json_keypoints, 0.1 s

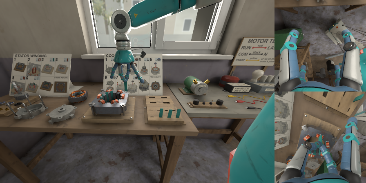R 492 -291 150, 0 0 -100, -41 91 0, 0, tips 0 -4 122, 84 0 118, 0 5 122, -80 0 120. L 464 168 419, 0 0 -100, 0 -100 0, 126, tips 0 73 123, 73 0 123, 0 -73 123, -73 0 123. Head -41 26. Camera 146 -60 289, 67 -59 -44, -66 -75 0
{"right": {"points": [491.7, -290.6, 269.9, 495.7, -300.2, 149.9, 487.5, -281.9, 149.9], "thumb": [0.0, -4.4, 121.8], "index": [84.0, 0.0, 118.2], "middle": [0.0, 5.3, 122.3], "ring": [-80.2, 0.0, 119.9]}, "left": {"points": [464.6, 168.5, 538.7, 464.5, 95.4, 418.7, 464.4, 241.5, 418.6], "thumb": [0.0, 72.7, 123.1], "index": [72.8, 0.0, 123.1], "middle": [0.0, -72.8, 123.1], "ring": [-72.8, 0.0, 123.1]}, "head": [-0.721, 0.458]}

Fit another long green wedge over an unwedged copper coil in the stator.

{"right": {"points": [531.9, -280.9, 262.2, 536.2, -290.9, 142.2, 529.8, -271.4, 142.1], "thumb": [0.0, 19.0, 102.0], "index": [84.6, 0.0, 118.0], "middle": [0.0, -27.5, 91.5], "ring": [-77.7, 0.0, 121.3]}, "left": {"points": [464.2, 168.2, 539.2, 464.1, 95.0, 419.2, 463.9, 241.1, 419.1]}}
